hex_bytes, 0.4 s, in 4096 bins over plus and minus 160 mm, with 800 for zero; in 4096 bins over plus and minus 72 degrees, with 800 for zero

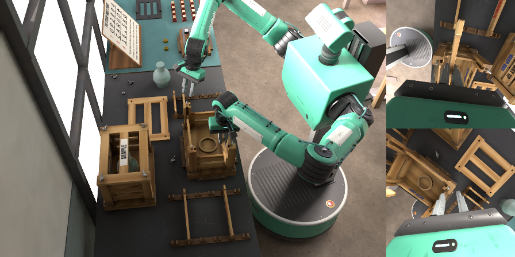R -42 1223 1201, -16 96 -23, -80 0 60, 28. L 96 1236 948, 0 100 0, -100 0 -10, 8. Base. Camera 1472, -1 77 63, 100 2 0

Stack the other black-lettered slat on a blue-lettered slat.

55AB3476588F828632BF33CC68E699800800800FFF800800800
